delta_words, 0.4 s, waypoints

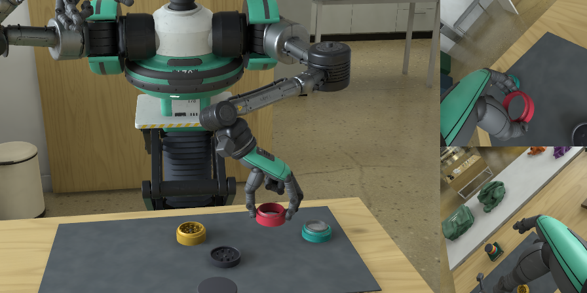R -215 135 1022, 69 52 -49, -67 22 -71, 96, tips 15 -12 123, 24 105 124, 6 106 125, -10 40 66, -22 39 60. L 97 523 977, 1 100 -1, -100 1 6, 53, tips 15 -12 124, 24 -79 125, 7 -80 125, -10 -42 56, -22 -42 51. Camera 590, 0 36 93, 100 1 0

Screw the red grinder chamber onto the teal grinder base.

R right 0t500500500i500500500m499500500r500500500l500500500 L right 72 down 6 away 17 ccw 18 close 15t501477496i499512498m500512497r500500500l501500500
